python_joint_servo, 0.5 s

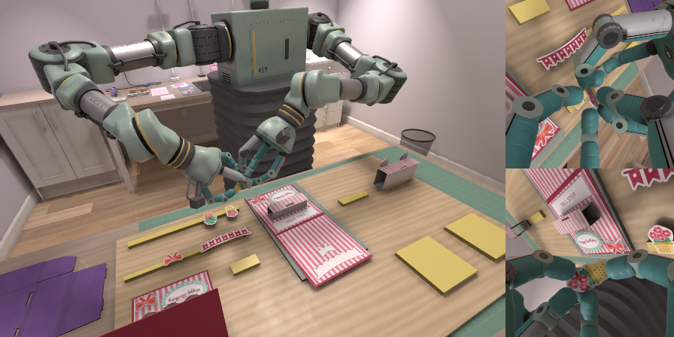R joints 94 76 -113 107 -64 61 -35, 409 -292 119, 4 70 -71, -89 -29 -35, 31, tips 0 -23 132, 22 12 132, -19 11 132. L joints 71 -2 -82 92 -126 63 -19, 411 -272 140, -1 -71 -71, -4 -71 71, 16, tips 0 16 147, 14 -8 147, -14 -8 147. Torso joints 383. Base. Camera 850 -472 459, -76 37 -53, 47 88 -6
right.servo_j([1.638, 1.328, -1.980, 1.860, -1.123, 1.066, -0.612])
right.gripper.move(0.031)
right.move_thumb(0.000, -0.023, 0.132)
right.move_index(0.022, 0.012, 0.132)
right.move_middle(-0.019, 0.011, 0.132)
left.servo_j([1.244, -0.035, -1.427, 1.605, -2.203, 1.104, -0.328])
left.gripper.move(0.016)
left.move_thumb(0.000, 0.016, 0.147)
left.move_index(0.014, -0.008, 0.147)
left.move_middle(-0.014, -0.008, 0.147)
torso.move(0.383)
base.move(0.000, 0.000, 0.000)

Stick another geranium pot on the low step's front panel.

right.gripper.move(0.029)
right.move_index(0.019, 0.011, 0.132)
right.move_middle(-0.018, 0.012, 0.132)
left.servo_j([1.230, -0.055, -1.436, 1.575, -2.212, 1.087, -0.334])
left.gripper.move(0.013)
left.move_thumb(0.000, 0.014, 0.147)
left.move_index(0.011, -0.007, 0.147)
left.move_middle(-0.012, -0.007, 0.147)
